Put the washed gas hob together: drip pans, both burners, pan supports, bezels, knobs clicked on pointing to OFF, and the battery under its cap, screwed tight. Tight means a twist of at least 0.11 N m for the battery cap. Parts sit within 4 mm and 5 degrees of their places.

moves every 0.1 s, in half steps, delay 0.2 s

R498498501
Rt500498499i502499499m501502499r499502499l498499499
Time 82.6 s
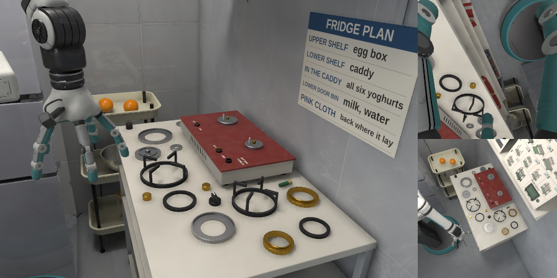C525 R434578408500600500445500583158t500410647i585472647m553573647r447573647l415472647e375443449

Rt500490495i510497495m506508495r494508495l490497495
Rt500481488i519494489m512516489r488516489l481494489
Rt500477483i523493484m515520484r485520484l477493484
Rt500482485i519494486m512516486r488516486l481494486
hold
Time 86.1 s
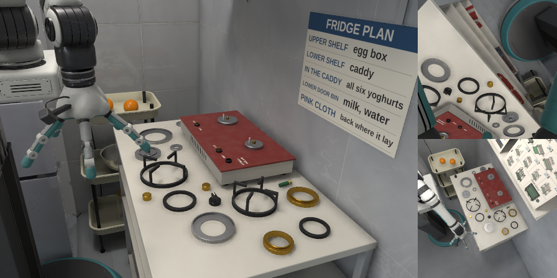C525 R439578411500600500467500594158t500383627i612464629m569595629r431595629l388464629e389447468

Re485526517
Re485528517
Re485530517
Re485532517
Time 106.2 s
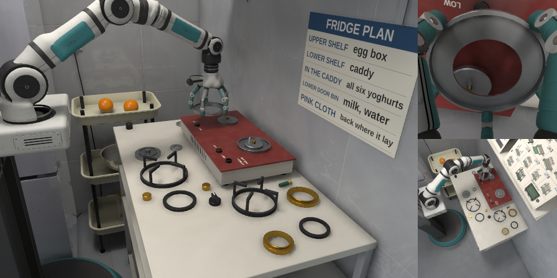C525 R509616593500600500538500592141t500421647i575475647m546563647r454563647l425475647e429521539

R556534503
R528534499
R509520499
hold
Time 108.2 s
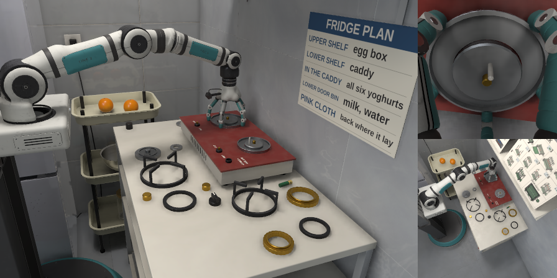C525 R522629594500600500538500592141t500420647i575475647m546563647r454563647l425475647e438542541

Rt500499500i501500500m500501500r500501500l499500500
Rm500501500r499501500
R498498497t500500501i500500501m500500501l500500501
R498496497t500499501i500500501m500500501r500500501l499500501
R498482497t500496500i504499500m502503500r498503500l496499500
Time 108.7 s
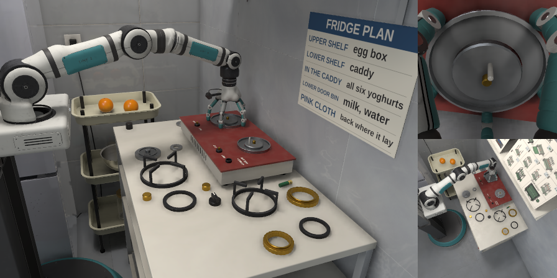C525 R522629594501600500538500592146t500419647i577475647m547565647r452565647l423475647e438542541

R495466496t500494499i505498500m503504500r497505500l495498500
R479448485t500496499l496499500
R457444473t500504500i498501500m499498500r501499500l502501500
R440452460t500509500i493502500m496494500r504495500l507502500
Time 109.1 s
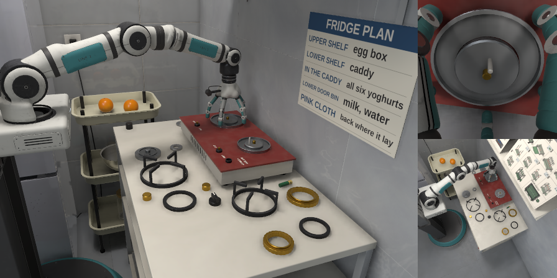C525 R520623593501600500538500592156t500414647i582473647m550569647r449569647l418473647e436535540

R429470455t500511500i490503500m494491500r506492500l510503500
R423480452t500510499i490503499m494491499r506492499l510503499
R415486447i490503500m494491500r506492500l510503500
R413492444t500505500i490503500m494491500r506492500l510503500
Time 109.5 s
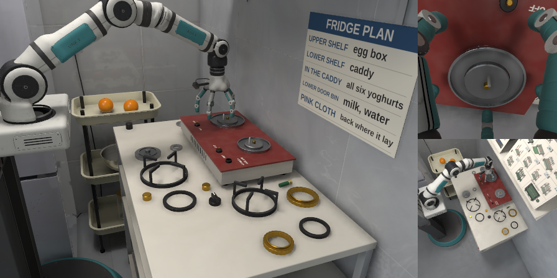C525 R505616584501600500538499592135t500425647i572476647m544560647r455562647l428476647e425512534

R410494443t500504500i496502500m497496500r503496500l505502500
R410496443t500506500i496502500m497496500r503497500l504502500
R410498443t500507500i496502500r502497500l504501500
R411500445t500501500i496501500r502497500
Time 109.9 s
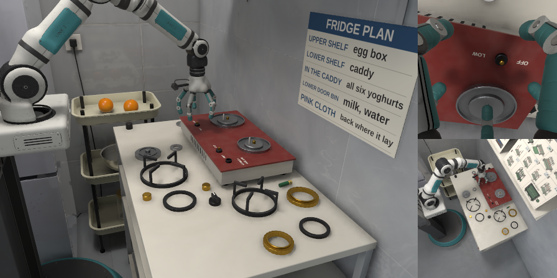C525 R486614572501600500538499592119t500431647i564479647m539553647r460555647l436479647e413496526

R413502444t500501500r502497500
R413508444t500498500m498498500r501499500l502501500
R413514444t500505500i491503500m494492500r505493500l509503500
R415524447t500501500i499500500m499500500r500499500l500501500
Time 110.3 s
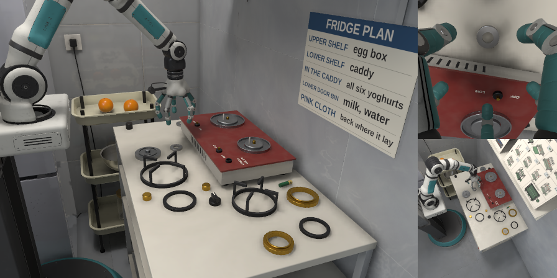C525 R466616560501600500538499592113t500434647i561480647m538551647r462552647l439480647e400486518

R419536449t500504500i496501500m498498500r503496500l503501500
R430552456t500499500i504499500m503504500r498503500l496499500
R447568465t500499500
R466564476t500499500
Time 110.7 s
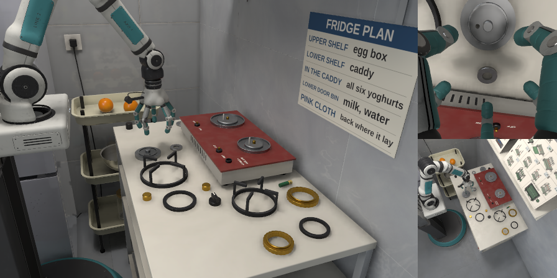C525 R448624550501600500538499592107t500437647i557481647m535549647r464549647l442481647e394483514

R484548489
R495526496
R498508497
hold
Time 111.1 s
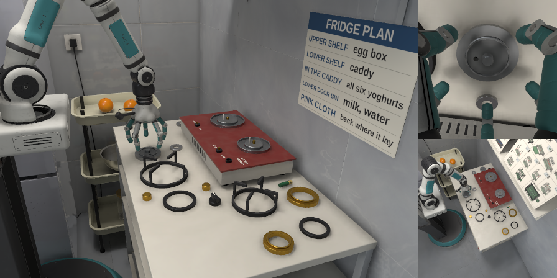C525 R444635547501600500538500592111t500436647i560481647m537551647r463551647l440481647e399486518

hold
R499502498
R501512497501500502500
R500524496
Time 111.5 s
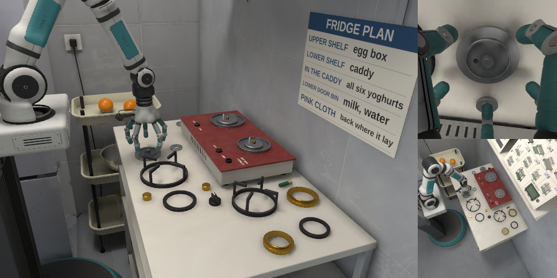C525 R443636547501600500538500592111t500436647i560481647m537551647r463551647l440481647e399486518

R500534496
R499540498500500500500
R499534498
R499522498t500502500i499500500m499499500r501499500l501500500
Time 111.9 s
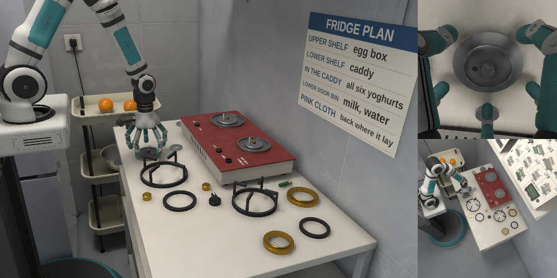C525 R443643547500600500538500592111t500436647i560481647m537551647r463551647l440481647e405490522

R499510498t500506500i496501500m497496500r503497500l504501500
R498504497
Ri496501500m497496500r503496500l504501500
Rt500504500i496501500m497496500r502496500l505502500
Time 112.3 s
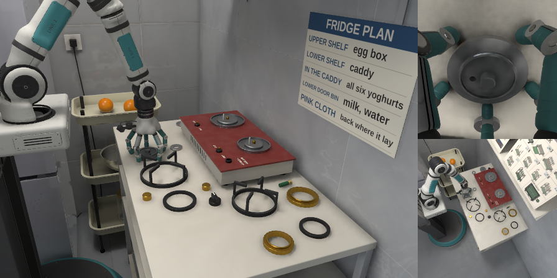C525 R444647547500600500538500592105t500440647i558481647m535549647r464550647l441481647e407492523

R499500498t500505500i496501500m497496500r502496500
Ri495502500m497496500r503496500l505502500
Rt500501500m500500499r503496500l505502500
Rt500499500i495502500r503496500
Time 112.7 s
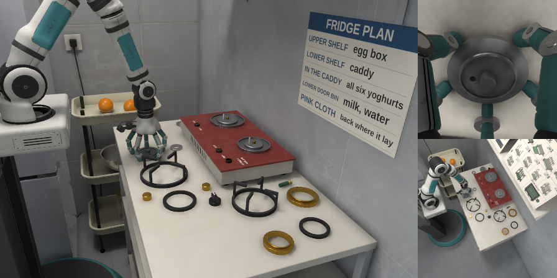C525 R444647547500600500538500592097t500444647i554482647m533545647r466546647l446482647e407492523

Rr503496500l505501500
Rt500503500m497497500r502497500l504501500
R498498497t500510499i487504498m492488499r508489498l513504498
R498484497t500517497i478507495m486481496r513482495l522507495
R501464497500502500500t500518496i475508494m485479495r515479494l525508494
R506434501500506500500
R513410506500510500500
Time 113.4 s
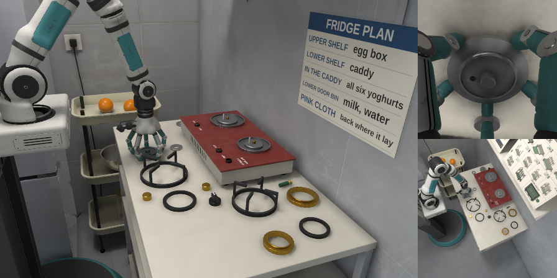C525 R444644547500600500538500592093t500446647i552483647m532544646r468544646l448483646e405490521

R526402515500516500500
R537408522500526500500
R545430526501532502500
R550452527501534502500
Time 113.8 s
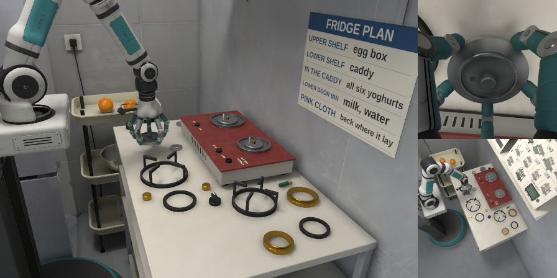C525 R448626550500600500548500588092t500446646i552483646m532544646r468544646l449483646e394483514

R554470530500536500500
R551480529500536500500
R550490530500536500500
R551496529500536500500l523509495
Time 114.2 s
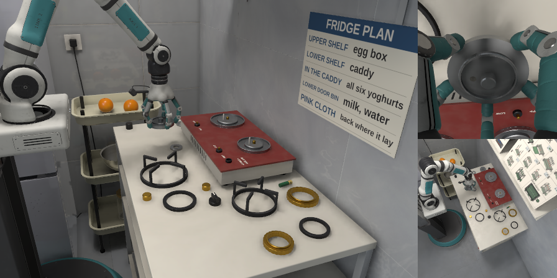C525 R459616556499600500570500572092t500446646i552483646m532544646r468544646l449483646e398485516

R551496529500536500500
R550496527502536499500
R550498527501536497500
R549498529499534498500
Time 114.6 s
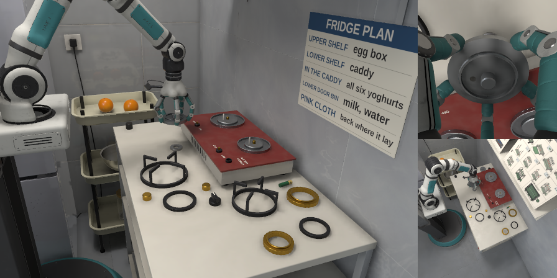C525 R471615563499600500587501549092t500446646i552483646m532544646r468544646l449483646e405490521

R550496530502534499500
R551496529502536499500
R551496529500536500500
R550498530500536500500
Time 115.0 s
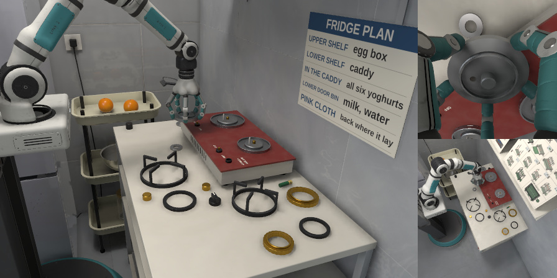C525 R483615570499600500597501523092t500446646i552483646m532544646r468544646l449483646e413496526

R550498530502536499500
R550496527502536499500
R550496527501536497500
R551498529499534498500
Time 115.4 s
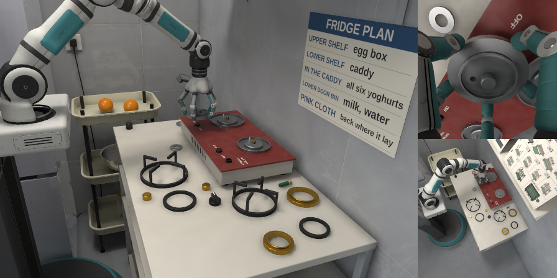C525 R495616577499600500600501495092t500446646i552483646m532544646r468544646l449483646e420504530

R550498530500534500500
R550498530502536499500
R550498527502536499500
R550498527502536499500
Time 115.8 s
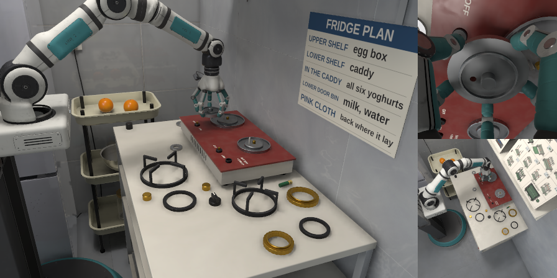C525 R506616584499600500595501468092t500446646i552483646m532544646r468544646l449483646e428515535

R549502529502534499500
R545506526499532498500
R535508518499524498500
R521508511502514499500
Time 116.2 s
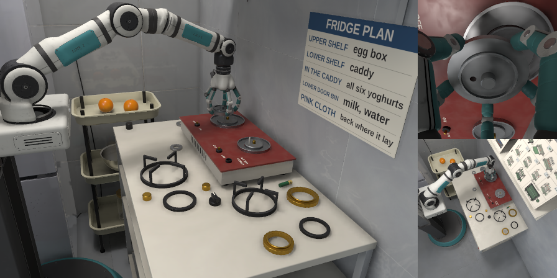C525 R518617591499600500582501443092t500446646i552483646m532544646r468544646l449483646e435531539

R507502503502506499500
R500498500
R499496498
hold
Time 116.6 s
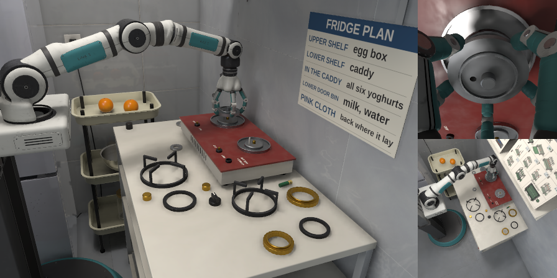C525 R522618593500600500576500435092t500446646i552483646m532544646r468544646l449483646e437537540

R498498497
R498502497
R498504497
R498508497500502500500
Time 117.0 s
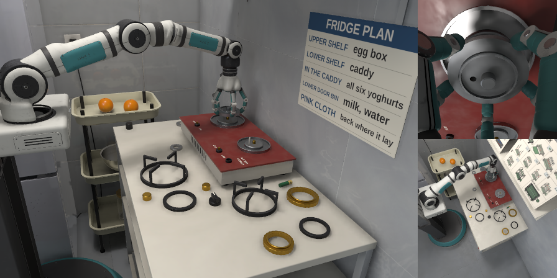C525 R522619593500600500577500436092t500446646i552483646m532544646r468544646l449483646e437537540

R498508497
R498506497
R498506497
R498508497i476509494m485479494r515480495l522510495
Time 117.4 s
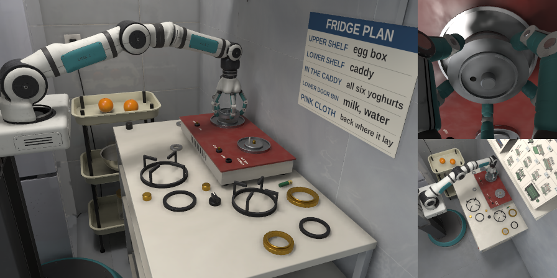C525 R522621593500600500576500435092t500446646i552483646m532544646r468544646l449483646e437538540

R498508497
R498508497
R498508497
R500510496
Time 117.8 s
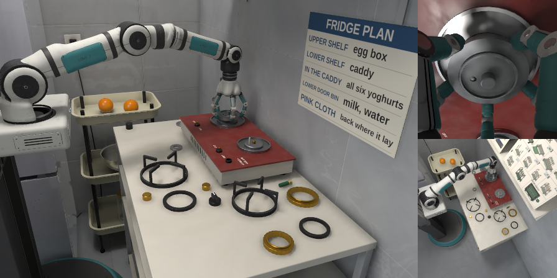C525 R522624593500600500576500435092t500446646i552483646m532544646r468544646l449484646e437539540

R500508496
R500506496
hold
hold
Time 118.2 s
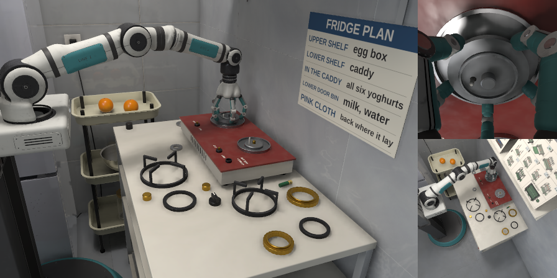C525 R522626593500600500576500435092t500446646i552483646m532544646r468544646l449484646e438540541

Rt500511498i484506497m490487497r510487497l515506497
Rt500503500i496501500m497497500r502497500l504501500
Rt500499500i501500500m500501500r500501500l499500500
Rr500501500
R498498497m500501500r500501500l499500500
R498496497t500499500i501500500m501501500r499501500
R498482497t500497500i503499500m502503500r498503500l497499500
R496468493t500493500i507498500m504505500r496505500l493498500
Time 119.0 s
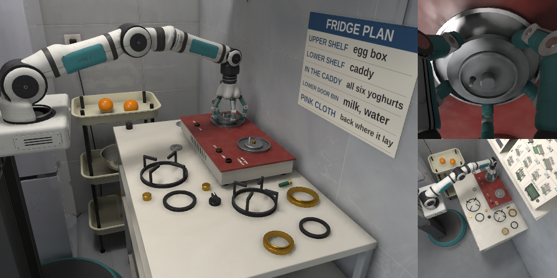C525 R522626593500600500576500435097t500444646i554482646m533546646r467546647l446482646e438540540

R486460474l494498500
R472462452t500503500i498501500m498498500r501498500l503501500
R461468430t500509500i492503500m495493500r505493500l509503500
R454480415t500512500i489504500m493490500r507490500l512504500
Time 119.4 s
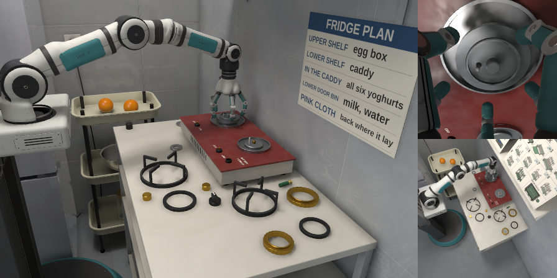C525 R519619588500600500576500435107t500438646i559481647m536550646r464549647l442481646e435528537

R449488407t500512500i489504500m493490500r507490500l511504500
R448492405t500511500i489503500m493490500r507490500l511504500
R446494406t500512500i489503500m493491500r507490500l511504500
R448496405t500511500i488503500m493491500r507490500l511504500
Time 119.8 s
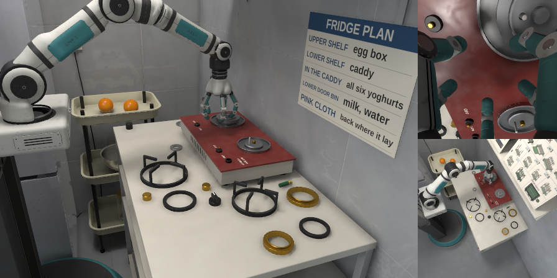C525 R508616569500600501576500435079t500453647i547485647m528539646r472538647l455485647e426508527

R448498405t500512500i488504500m493491500r507490500l511504500
R448498405t500511500i489504500m494491500r507490500l512503500
R448498405t500505500i489504500m494491500r503496500l507502500
R448498405t500505500i495502500m498496500r503496500l505501500
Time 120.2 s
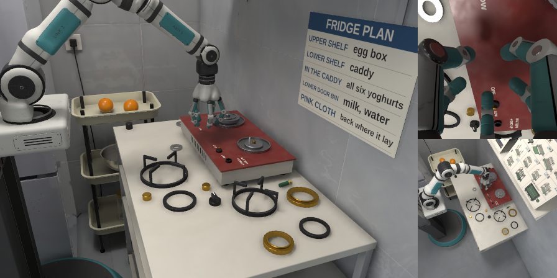C525 R497616548500600501576500435051t500467647i534489647m520528646r480527647l467490647e418496516

R448498405i495502500m497496500r502497500l503501500
R448498405t500504499i496501498m498497499r504495498l506502498
R449498407t500501500i499500500m499500500r501499500l501500500
R449498407i499500500m499499500l501500500
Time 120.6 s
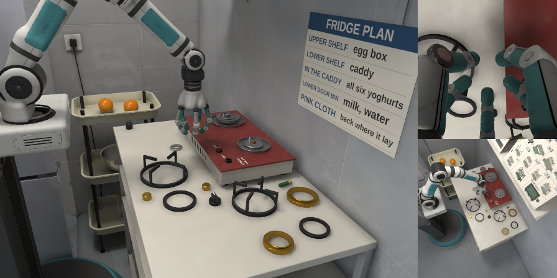C525 R485616527500600501576500435040t500472646i527491647m517523646r484523647l473491647e409488507

R448498405r499501501
R448498405
R449500407
R449504407
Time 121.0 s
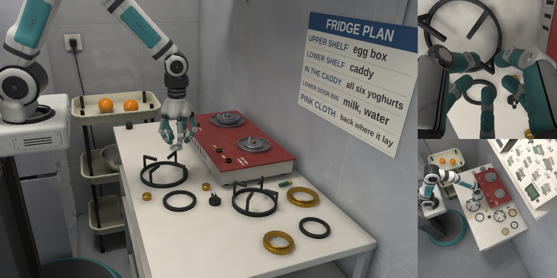C525 R473616507500600501576500435039t500472647i526491647m516522646r484522647l474491646e399483499

R449508407
R447512408
R449522411
R456530419
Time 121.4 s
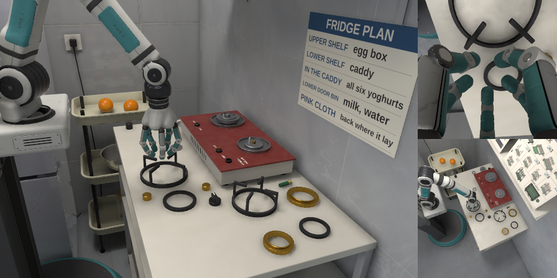C525 R461618486500600501576500435039t500472647i526492647m516522646r484522647l474491646e393480493

R470534445
R486532474
R495520492
hold
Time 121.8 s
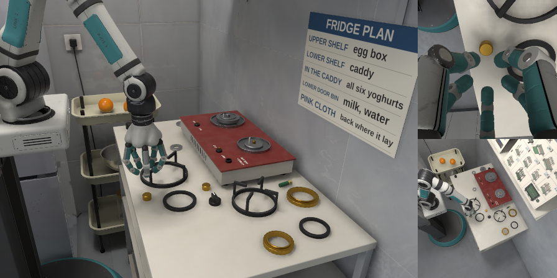C525 R454625474500600501576500435039t500472647i526492647m516522646r484522647l474491646e395481488

hold
hold
hold
hold
hold
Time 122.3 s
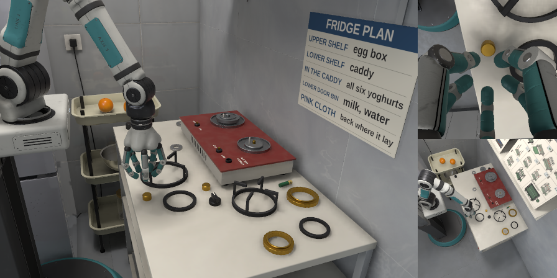C525 R454626474500600500576500435039t500472647i526492647m516522646r484522647l474491646e395481488

R500500500
hold
R500498500
hold
R500500500
R498512501
R498526501
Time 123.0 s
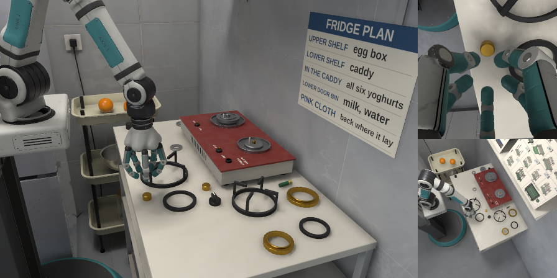C525 R454626474500600500576500435039t500472647i526492647m516522646r484522647l474491646e396482488

R498548501
R498566501
R498562501
R500546500
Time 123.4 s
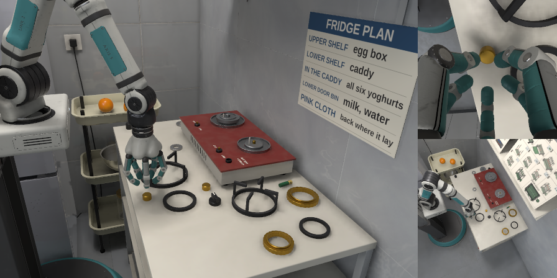C525 R454636474500600500576500435039t500472647i526492647m516522646r484522647l474491646e405486486

R497530499
R497522499t500501500i499500500r501498500l501501500
R497514499t500505500i496502500m498497500r503496500l504502500
Ri495502500r503495500
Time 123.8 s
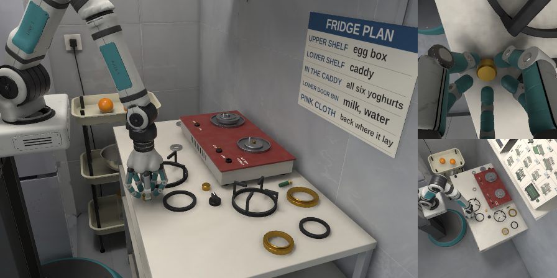C525 R454645475500600500576500435039t500472647i526492647m516522646r484522647l474491646e412490484

Rt500505500m498497500r504495500l505501500
Rt500505500i495501500m498496500r504495499l505501500
Rt500505500i495501500m498496500r504495499l505501500
Rt500505500i495501500m497496500r504495500l505502500
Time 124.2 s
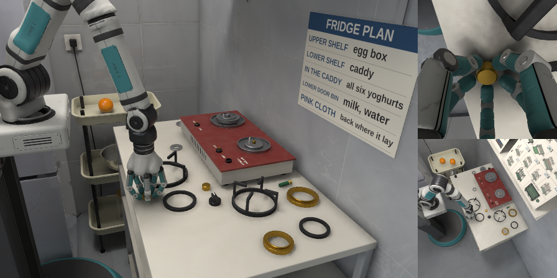C525 R454645475500600500576500435028t500478647i521493647m514519646r487517647l479493647e413490484

Rt500500499i499500500m497496500r500499500l501500500
Rt500503498i496501498m498498499r502496498l503501498
Rt500507496i490503495m495494496r506491494l509503495
Rt500512495i485505492m492490493r510487492l515505492
Rt500512494i484505491m491488492r510486490l516505491
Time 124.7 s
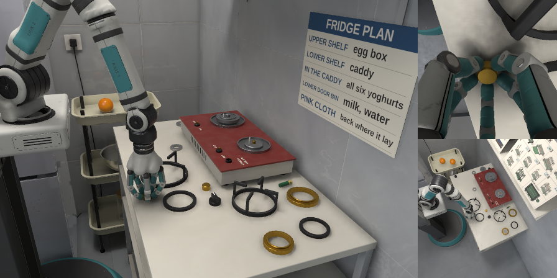C525 R454645475500600500576500435024t500479647i519493647m512516647r488516647l481493647e412490484

R500486500
R500466500m492488492l514505492
R503438508499502498500r510487491
R508416516500504500500
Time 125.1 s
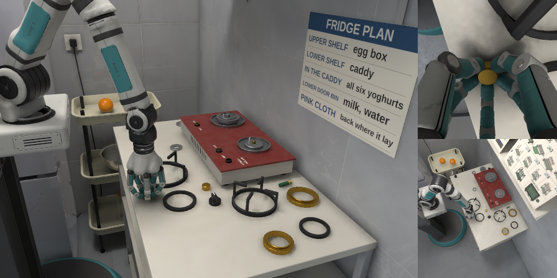C525 R455643475500600500576500435022t500481646i518494647m511516646r489515647l482494646e410488485

R514408529500506500500
R522410543500508500500
R533424560500512500500
R540438572500514500500
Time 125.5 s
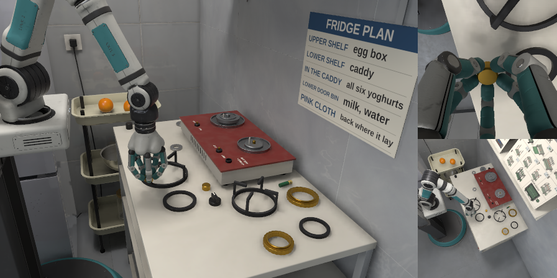C525 R457625480501600500574499432022t500481646i518494647m512515646r489515647l482494646e394481491

R544454578501516502500
R548468583503518501500
R550482587502518499500
R549490590502518499500
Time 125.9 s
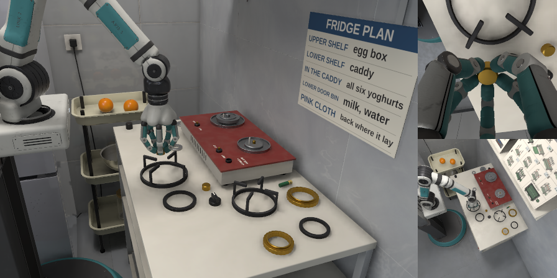C525 R467613496500600499565499424022t500481646i518494647m512515646r489515647l482494646e393480496

R549494590502518499500
R549498590502518499500
R549500590502518499500
R551498589502518499500
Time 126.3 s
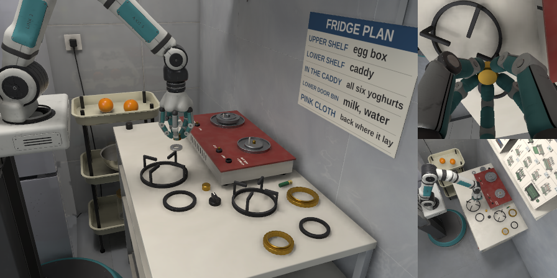C525 R478611516500600499554499416022t500481646i518494647m512515646r489515647l482494646e402484503

R548498588500518500500
R548498588502518499500
R548498588502518499500
R548498588502518499500
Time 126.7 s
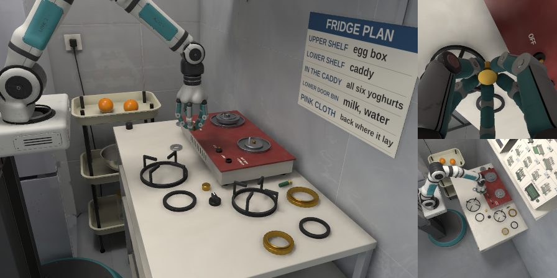C525 R490611537500600499541499409022t500481646i518494647m512515646r489515647l482494646e412491512

R551498589502518499500
R551498589502518499500
R548500588502518499500
R548500588502518499500
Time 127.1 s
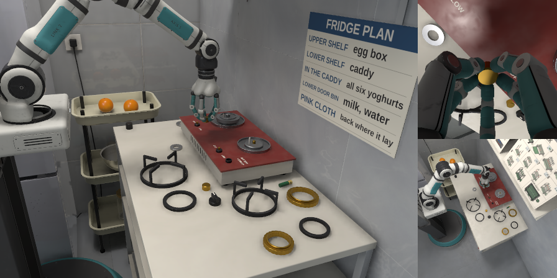C525 R502611557500600499528499404022t500481646i518494647m512515646r489515647l482494646e421501522

R550502587502518499500
R548504588500518500500i484503491l514504492
R543508579501516497500
R541512569501514497500
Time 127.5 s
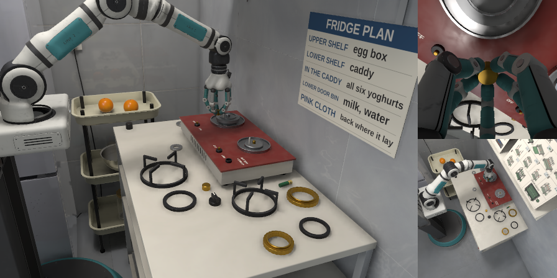C525 R513612577499600499514499401022t500481646i518494647m512515646r489515647l482494646e430517532

R532514555502512499500
R520520535502508499500
R511514517502504499500
R503504505
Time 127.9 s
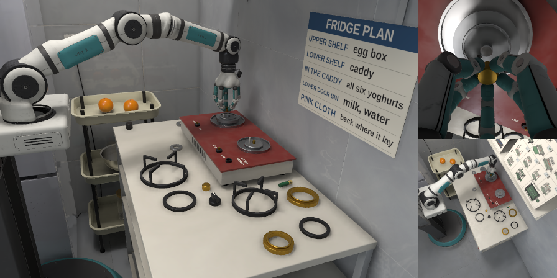C525 R522616592499600499504499400022t500481646i518494647m512515646r489515647l482494646e436536540

hold
hold
R498498497
hold
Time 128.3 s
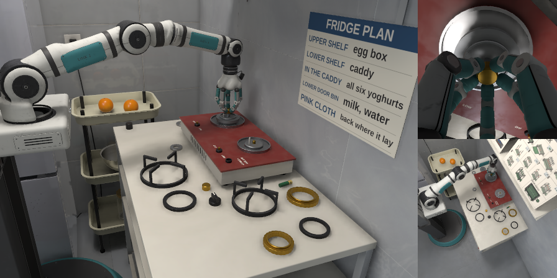C525 R523617593500600499502499400022t500481646i518494647m512515646r489515647l482494646e437538540

R498500497
R498504497
R498508497
R498508497
